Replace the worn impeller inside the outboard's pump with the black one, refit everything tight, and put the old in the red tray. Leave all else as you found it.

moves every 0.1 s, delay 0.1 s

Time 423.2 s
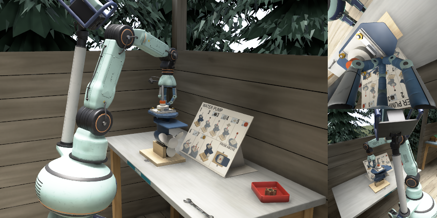C512 R499585681496599488577511562001t500492644i509503644m493504644e449500623

R501504499498555494500t500504498i491498496m506497496
R501504500497554493500
R501504500497555493500
R501504500497554494500t500503499i493498497m506497497
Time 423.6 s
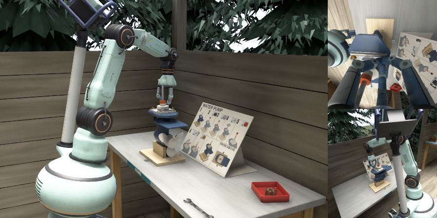C512 R499584681496599489599502485000t500492643i508503644m493504644e449500623

R501504499498555493500
R501504499498553493500
R501504500497555493500t500504498i492497495m508496495
R501504500497554494500t500505498i491496495m509495495
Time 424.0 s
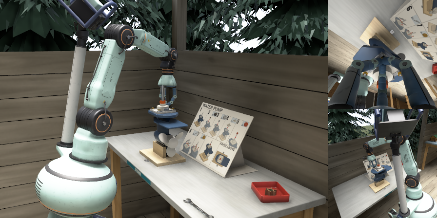C512 R499585681496599489556493418000t500493643i508503644m492505644e449499623

R501504500498554493500
R501504500498554493500
R501504500498541495500
R501504500498521498500
